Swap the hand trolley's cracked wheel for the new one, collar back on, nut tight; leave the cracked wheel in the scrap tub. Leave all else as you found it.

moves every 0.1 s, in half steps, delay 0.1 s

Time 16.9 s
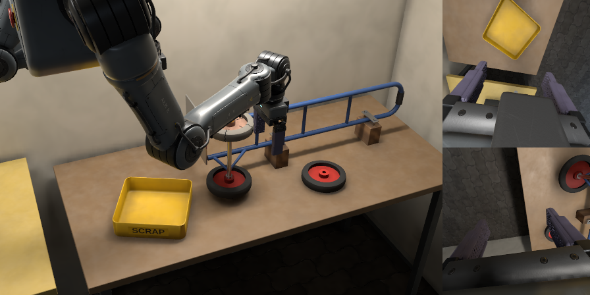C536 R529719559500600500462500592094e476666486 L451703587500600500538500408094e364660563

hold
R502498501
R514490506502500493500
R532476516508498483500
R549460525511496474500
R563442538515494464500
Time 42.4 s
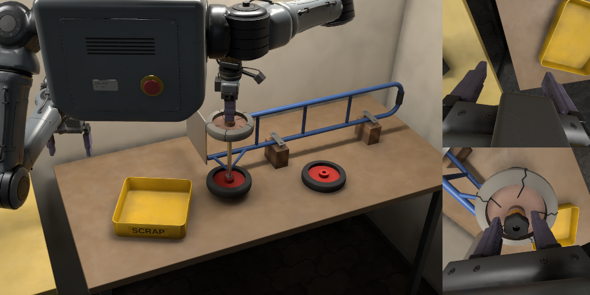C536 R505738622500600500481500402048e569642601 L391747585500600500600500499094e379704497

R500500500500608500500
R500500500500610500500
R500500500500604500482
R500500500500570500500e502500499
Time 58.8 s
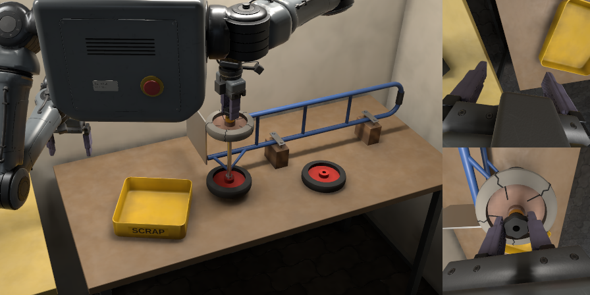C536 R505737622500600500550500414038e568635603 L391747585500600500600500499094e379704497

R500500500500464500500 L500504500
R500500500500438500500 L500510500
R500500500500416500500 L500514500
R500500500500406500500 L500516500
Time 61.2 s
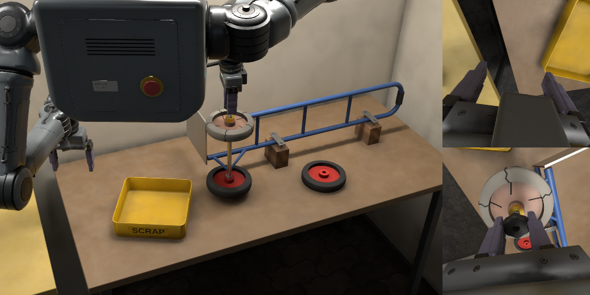C536 R505732622500600500482500598038e566626604 L391761585500600500600500499094e381704495

R549460492500514500500
R575488486500518500500
R588522483500520500500e558510433
R590548486500520500500e550524435
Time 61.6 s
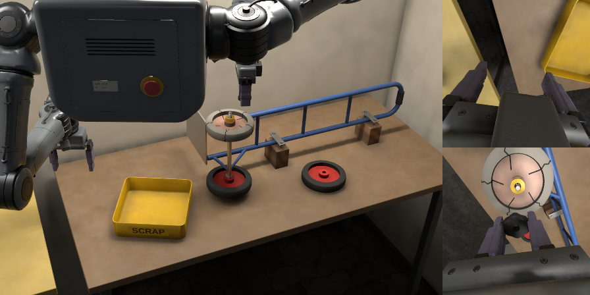C536 R518725620500600500494500600038e576623594 L391761585500600500600500499094e381704495

R583566488500520500500e547550435
R578574486500522500500e538554443
R572580488502522499500e526548450
R567586491502522499500e517546462
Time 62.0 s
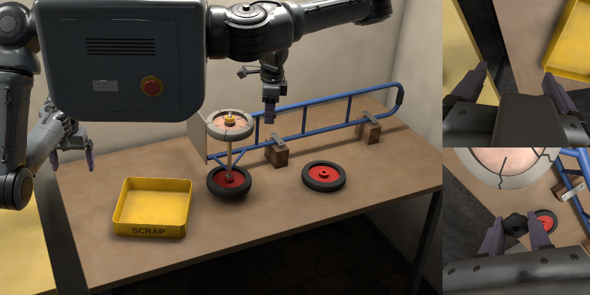C536 R536740617500600500511500599038e586632580 L391761585500600500600500499094e381704495

R561590489500522500500e509538476
R557592490502522499500
R549596489502522499500
R540598488500520500500e492546502
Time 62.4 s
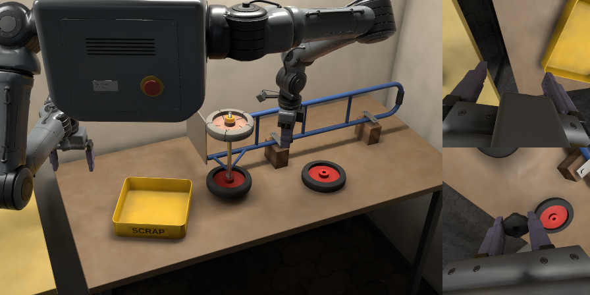C536 R550760614501600500527500596038e588641574 L391761585500600500600500499094e381704495

R525602487500520500500e486552511
R511606487503522501500e477554523
R499608491503522501500
R493604492500522500500
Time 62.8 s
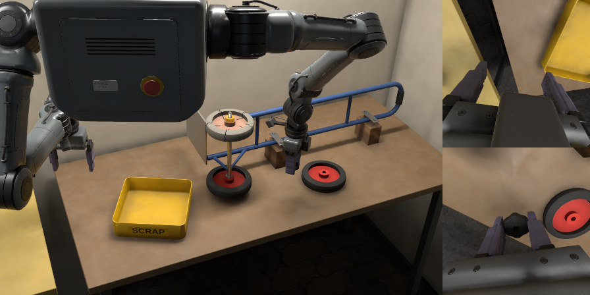C536 R555784612500600500543500590038e585652578 L391761585500600500600500499094e381704495

R491596496500520500500
R493586497502516499500
R497566499502512499500
R498548501500508500500
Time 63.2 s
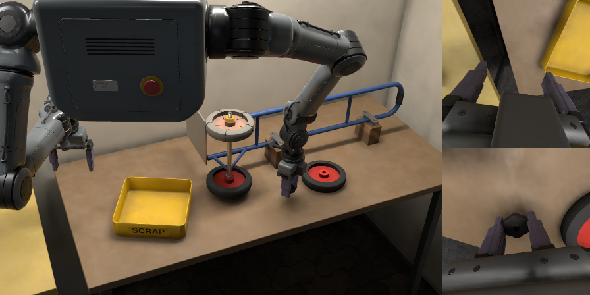C536 R553805610501600500555500583038e575667583 L391761585500600500600500499094e381704495

R501532502
R500520500500500500521
R500510500
R500504500
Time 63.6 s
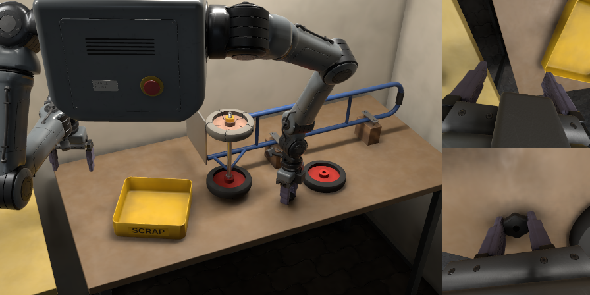C536 R553811611500600500557500582038e571673585 L391761585500600500600500499094e381704495

hold
hold
hold
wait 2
R500486500
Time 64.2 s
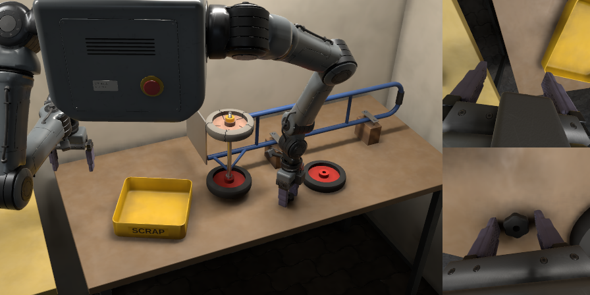C536 R553811611500600500557500582059e570673585 L391761585500600500600500499094e381704495

R500466500
R504438502
R504416502
R502404503
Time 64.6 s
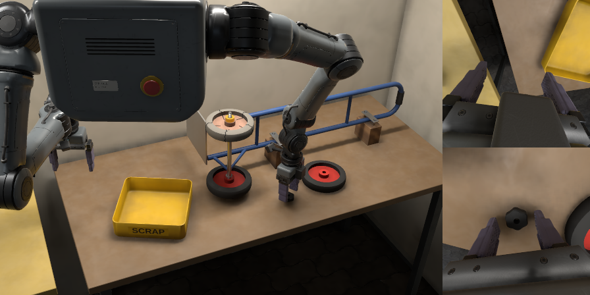C536 R553804611501600500557500582059e575668583 L391761585500600500600500499094e381704495

R498400504
R492398507
R486400508e528446476
R479402508e523450480
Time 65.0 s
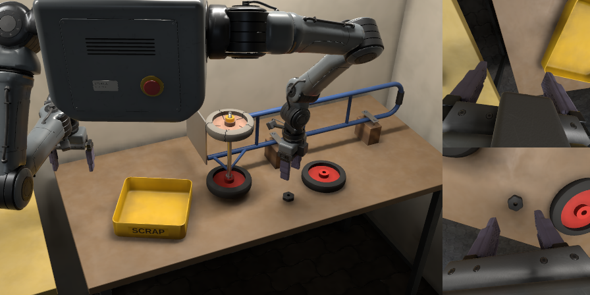C536 R553782612500600500557500582059e584654577 L391761585500600500600500499094e381704495

R472402507e518456483
R466404506e512464488
R461408509e509468495
R454410509e501474506
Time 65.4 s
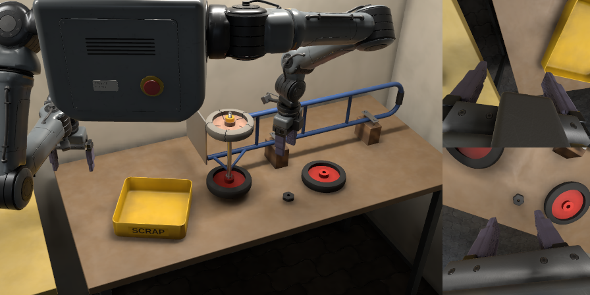C536 R547760613500600500557500582059e588644573 L391761585500600500600500499094e381704495

R446414511e495476519
R440420512e489476532
R434424514
R425432514
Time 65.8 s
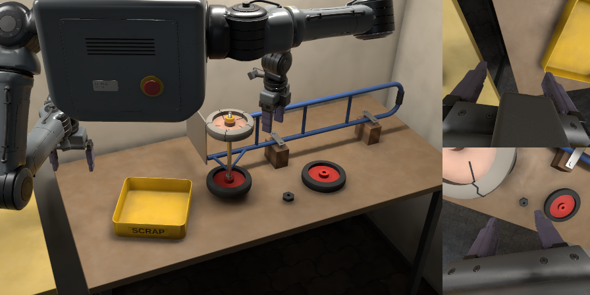C536 R535741616500600500557500582059e588638576 L391761585500600500600500499094e381704495

R419444516
R411466518e449474579
R409488519e438476583
R426516516e442502567
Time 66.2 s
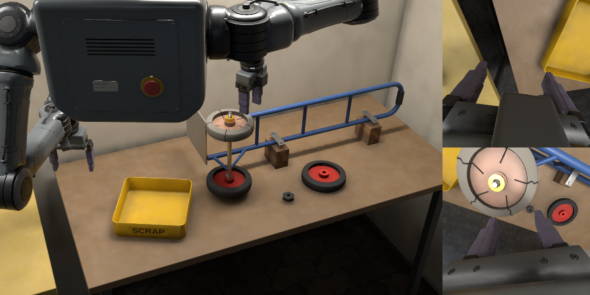C536 R520729619500600500557500582059e579634591 L391761585500600500600500499094e381704495

R446540511e456520547
R472550507
R492546502501500502500
R500536500
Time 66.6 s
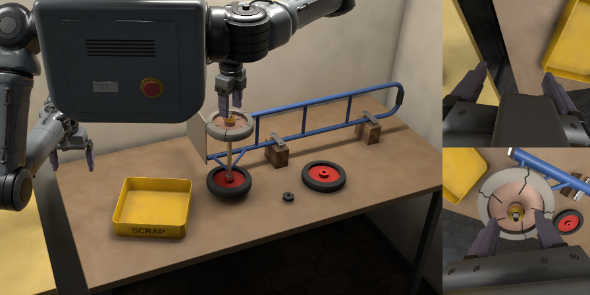C536 R505735622501600500557500582059e568636602 L391761585500600500600500499094e381705495

R502524499500500500460
R500512500500500500460
R501504502501500502460
hold
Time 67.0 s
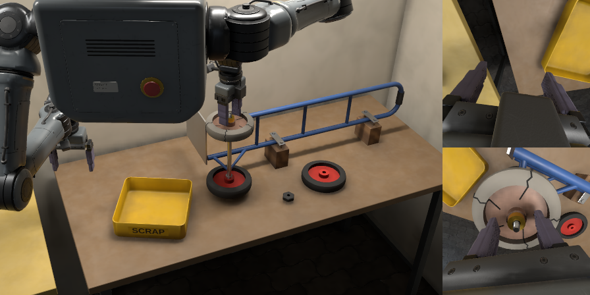C536 R505741622500600500557500582058e568640603 L391761585500600500600500499094e381705495

R500500500500500500460
R497500499500500500471
hold
R500500500
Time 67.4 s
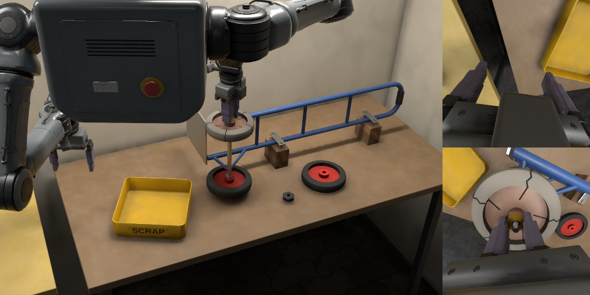C536 R505741622500600500557500582026e568640602 L391761585500600500600500499094e381705495

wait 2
R500486500
R500466500
R500444500
R503428498499502498500e505448497 Le500498500
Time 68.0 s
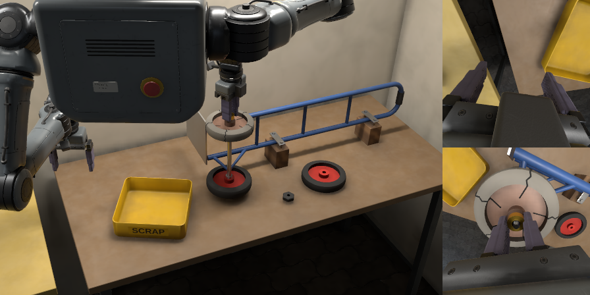C536 R505738622499600500557500582026e569638602 L391761585500600500600500499094e381705495

R514434489499508498500e510438489
R531452477500514500500
R551482460500518500500
R567512449500520500500
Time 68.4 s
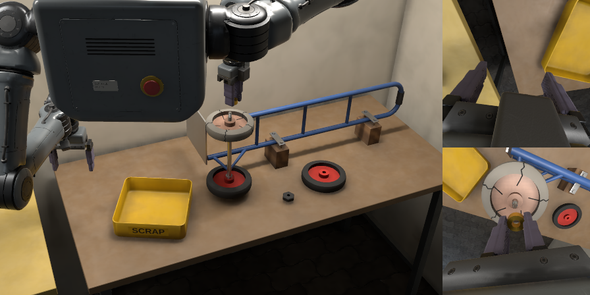C536 R508724620500600500562500579026e573628598 L391761585500600500600500499094e381704495

R569540448500522500500
R566560451499522498500
R560572455500522500500
R555578460500524500500
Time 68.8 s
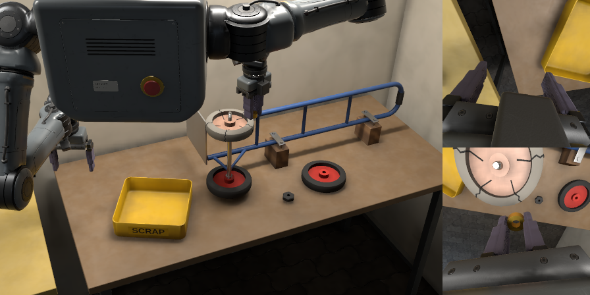C536 R523732608500600500574500567026e585633582 L391761585500600500600500499094e381704495

R549582464500524500500
R543586467500524500500
R537592469502524499500
R531594470502522499500
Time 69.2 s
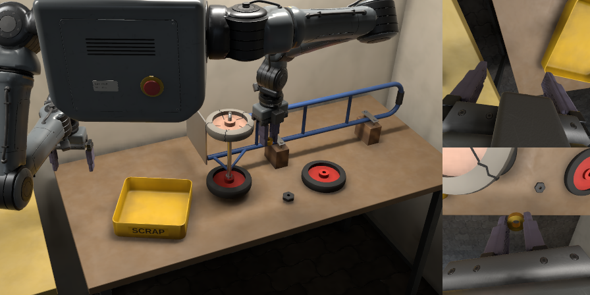C536 R534750600500600499585500553026e589640572 L391761585500600500600500499094e381704495

R523596472500522500500
R514596476501524502500
R502598480501524502500e483556510
R492600482500522500500e475564517
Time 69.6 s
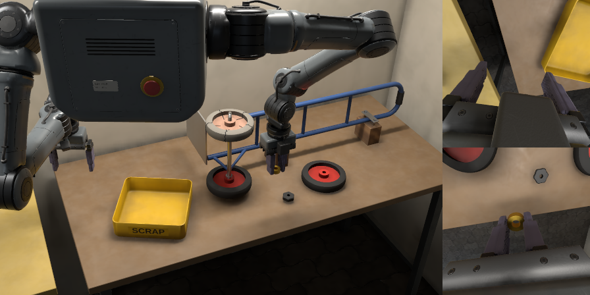C536 R540769594501600499592500539026e588649571 L391761585500600500600500499094e381704495

R478598487502522499500e465568528
R474596495503522501500e457568533
R478588499500522500500
R487576501500518500500
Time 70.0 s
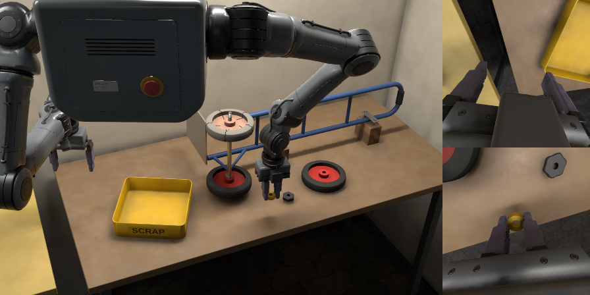C536 R536794591500600500598500520026e581664577 L391761585500600500600500499094e381704496

R493558500501512502500
R499542498500508500500
R503528501
R501518502500500500532
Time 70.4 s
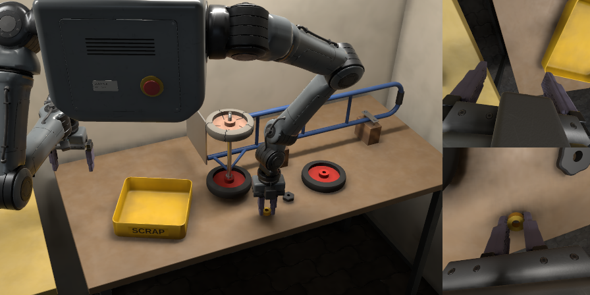C536 R534808591500600500600500509026e573674580 L391761585500600500600500499094e381704495

R500510500
R499504498
hold
hold
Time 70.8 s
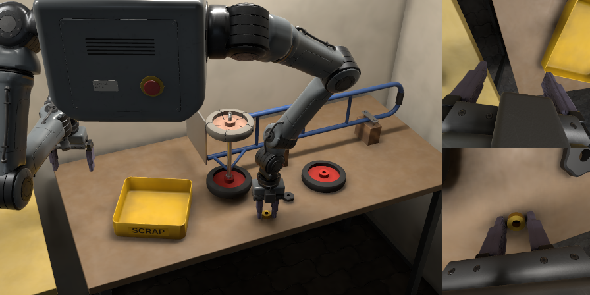C536 R534811591500600500600500509043e572676580 L391761585500600500600500499094e381704495

hold
hold
hold
R500484500
R501464502
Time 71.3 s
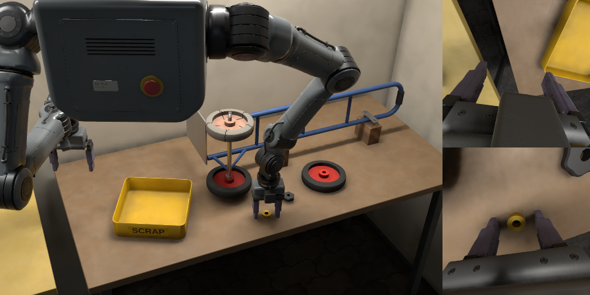C536 R534811591500600500600500509058e572676580 L391761585500600500600500499094e381704495

R502436503
R502412503
R503400505
R504396507500500500500
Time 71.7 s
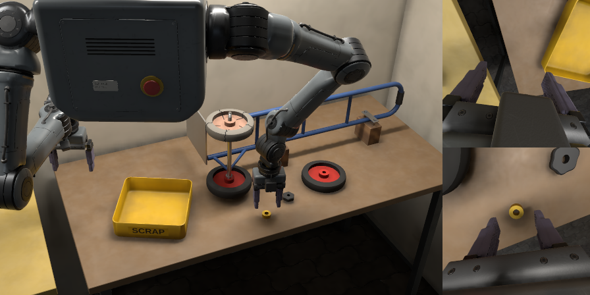C536 R534800591500600500600500509058e579667577 L391761585500600500600500499094e381704495

R502394508e537436476
R502394508e530440475
R500396512e524450474
R497396514e518454480
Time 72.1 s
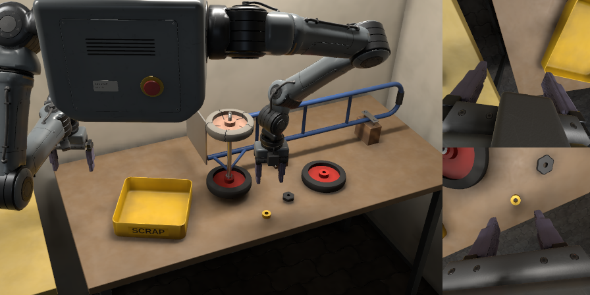C536 R535774593500600500600500509058e587654571 L391761585500600500600500499094e381704495

R492398518
R487398522
R480402528
R470406536
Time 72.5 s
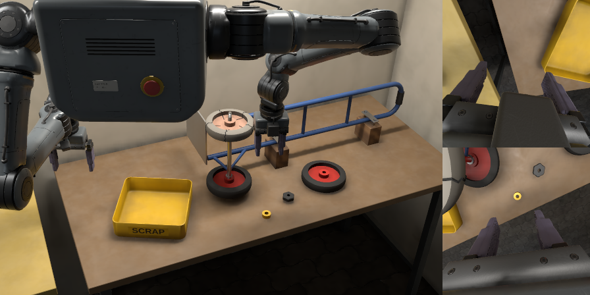C536 R534754596500600501600500509058e591644567 L391761585500600500600500499094e381704495

R457416544
R447426552e471472573
R435444559e454460595
R427462564e440458603
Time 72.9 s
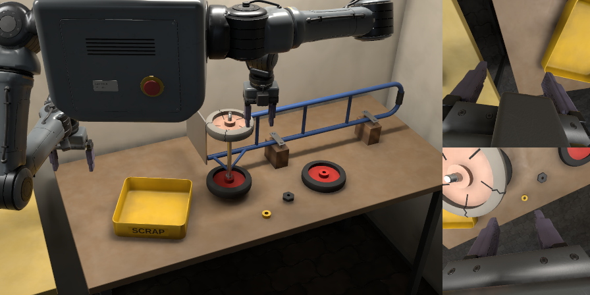C536 R524732606500600500600500509058e587639577 L391761585500600500600500499094e381704495

R423490562e431464599
R429516553e424478584
R452542537e446504558
R475558520
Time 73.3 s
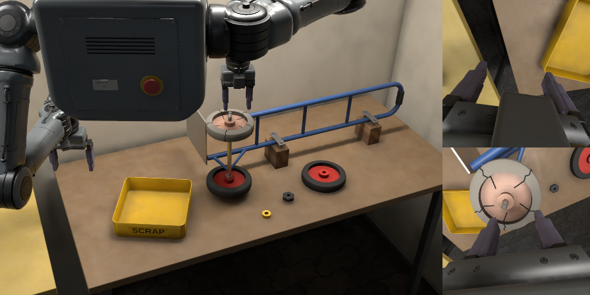C536 R508729619500600500600500509058e572631599 L391761585500600500600500499094e381704495

R491560505
R498552501
R500536500e501530497
R500522500501500502460
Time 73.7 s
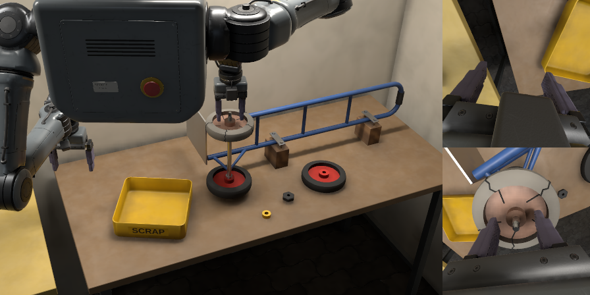C536 R505742622500600500600500509058e567638604 L391761585500600500600500499094e381705495

R503512501500500500460
R502504499502500499460
R500500500502500499460
R500500500500500500463
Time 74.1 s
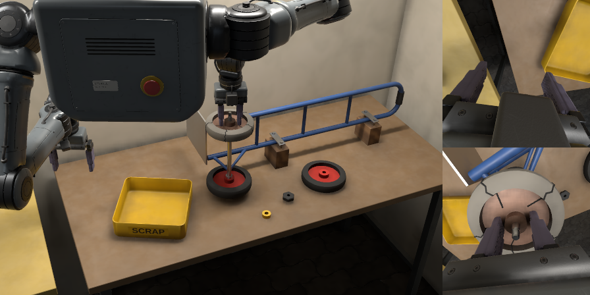C536 R505745622500600500600500509037e567641603 L391761585500600500600500499094e381704495

hold
hold
hold
hold
R500488500
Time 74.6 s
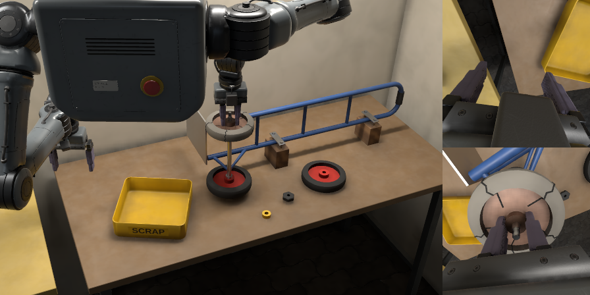C536 R505745622500600500600500509032e567641603 L391761585500600500600500499094e381704495

R500470500
R500446500
R501426502
R501414502e509448492 Le499500498
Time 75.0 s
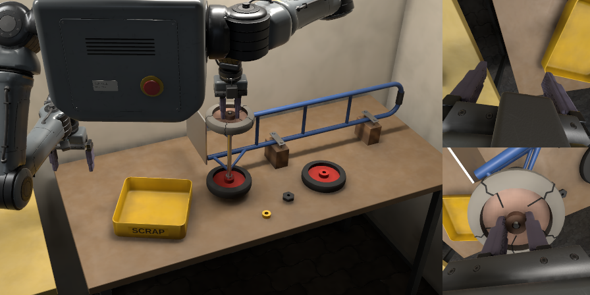C536 R505736622500600500600500509032e568638602 L391761585500600500600500499094e381704495

R496414500e499434498
R480432491e486436508
R461456481e467446522
R438488470e445472540
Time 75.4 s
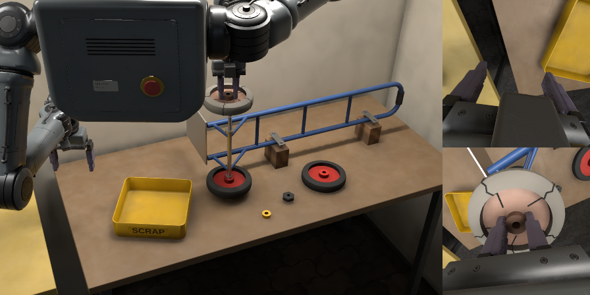C536 R502720621500600500600500509032e568625602 L391761585500600500600500499094e381704495

R421512461e428502552
R417534458e419524555
R419548462e417536552
R426560462e419550543
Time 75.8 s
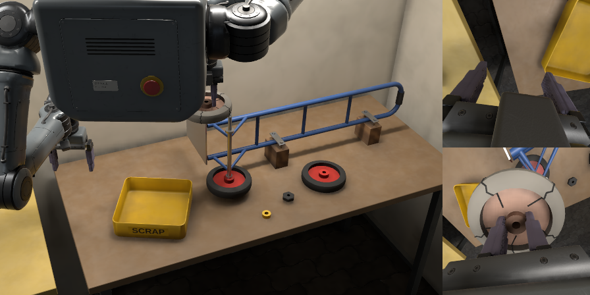C536 R488723613501600500600499509032e553624613 L391761585500600500600500499094e381704495

R433566465e421556535 Le502502499
R437572468e423560527
R440574470e428560520
R444576473e437578507
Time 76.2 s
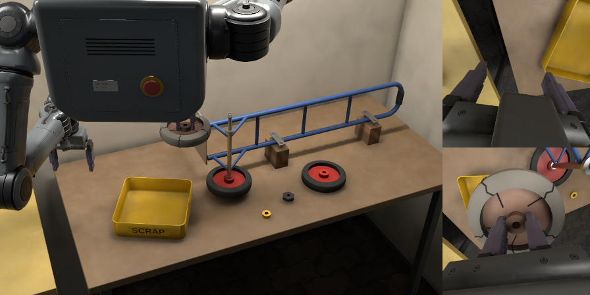C536 R470740605500600500600500509032e535636621 L391761585500600500600500499094e381704495

R447578473e442580500
R447580473e439572495
R447580473e438566490
R449582472e438564486
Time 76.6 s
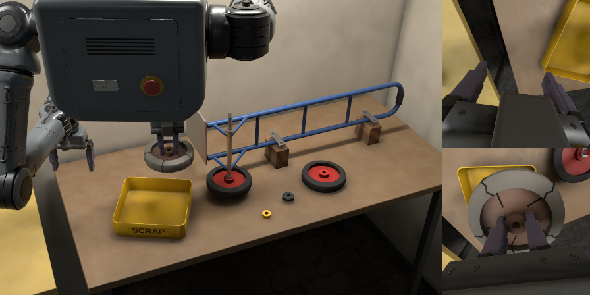C536 R458759599500600500600499509032e521653622 L391761585500600500600500499094e381704496

R450582474
R458582481
R469578486
R485560490
